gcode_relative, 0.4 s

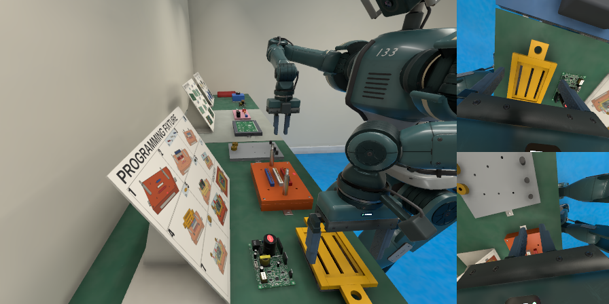R 319 -132 135, 1 0 -100, -100 0 -1, 26. L 329 369 72, 0 0 -100, 100 2 0, 110. Base. Camera 540 643 400, -2 -91 -41, -100 4 -2

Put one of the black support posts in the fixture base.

T1 G91 G1 X-4.8 Y-47.5 Z-57.4
